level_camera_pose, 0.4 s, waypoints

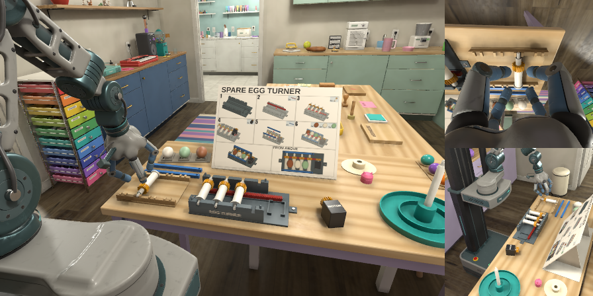R -265 403 676, 6 95 29, -54 -21 81, 48, tips 0 -34 157, 34 0 158, 0 34 158, -34 0 157. Base. Camera 493, -2 44 90, 100 4 0
R434601419506595529446479581048t500500500i500500500m500500500r500500500 B500500500

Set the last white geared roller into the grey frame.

R436602427503599513446491584048
